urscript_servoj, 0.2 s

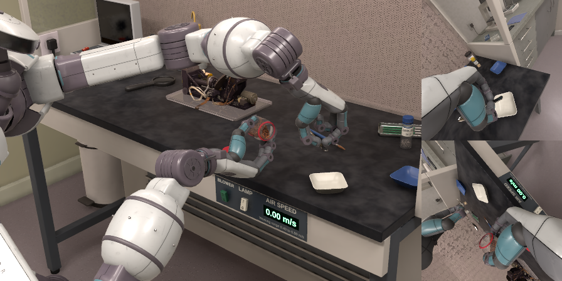R joints 77 38 -38 124 -136 44 -1, 770 9 122, 47 78 42, 50 16 -85, 44, tips 22 23 153, 30 87 154, 5 88 154. L joints 135 15 -84 74 64 -94 77, 908 -47 112, -7 -2 -100, -93 -35 7, 0, tips 24 -44 134, 28 -66 136, 9 -55 84. Torso joints 275. Camera 749 -1368 744, -6 91 -42, 100 5 -5
servoj([1.3523, 0.6637, -0.6651, 2.1561, -2.3676, 0.7686, -0.0179]) # right
rq_move(161) # right
set_thumb([0.022, 0.023, 0.153]) # right
set_index([0.030, 0.087, 0.154]) # right
set_middle([0.005, 0.088, 0.154]) # right
servoj([2.3589, 0.2549, -1.4607, 1.2957, 1.1090, -1.6471, 1.3418]) # left
rq_move(255) # left
set_thumb([0.024, -0.044, 0.134]) # left
set_index([0.028, -0.066, 0.136]) # left
set_middle([0.009, -0.055, 0.084]) # left
set_torso([0.275])

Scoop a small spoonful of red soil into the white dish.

servoj([1.3473, 0.6647, -0.6654, 2.1574, -2.3697, 0.7656, -0.0181]) # right
rq_move(192) # right
set_thumb([0.024, 0.055, 0.145]) # right
set_index([0.029, 0.068, 0.149]) # right
set_middle([0.006, 0.075, 0.151]) # right
servoj([2.3686, 0.1557, -1.4547, 1.2148, 1.1289, -1.7073, 1.4044]) # left
set_thumb([0.025, -0.051, 0.131]) # left
set_index([0.029, -0.060, 0.133]) # left
set_middle([0.009, -0.055, 0.082]) # left
set_torso([0.278])
